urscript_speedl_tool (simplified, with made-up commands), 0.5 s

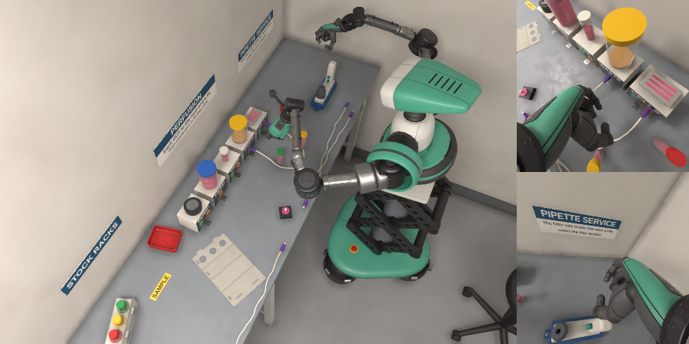R 254 1334 1564, -29 93 -23, -61 0 79, 16, tips 17 25 106, 17 69 108, 6 43 74, -10 40 66, -22 39 59. L 43 1469 1190, 10 86 50, 67 -43 60, 16, tips 17 -25 107, 17 -69 108, 6 -44 74, -10 -40 66, -21 -39 59. Base. Camera 1594, -2 83 55, 100 3 0

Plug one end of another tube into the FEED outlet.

right: speedl(in_tool([0.000, 0.000, 0.000, 0.00, 0.00, 0.00]), a=5)
right: rq_move(213)
right: set_thumb([0.000, 0.000, 0.000])
right: set_index([0.000, 0.000, 0.000])
right: set_middle([0.000, 0.000, 0.000])
right: set_ring([0.000, 0.000, 0.000])
right: set_little([0.000, 0.000, 0.000])
left: speedl(in_tool([-0.146, -0.094, -0.149, -0.05, -0.06, 0.60]), a=5)
left: rq_move(211)
left: set_thumb([0.000, 0.000, 0.000])
left: set_index([0.000, 0.000, 0.000])
left: set_middle([0.000, 0.000, 0.000])
left: set_ring([0.000, 0.000, 0.000])
left: set_little([0.000, 0.000, 0.000])
set_base([0.000, 0.000, 0.000])
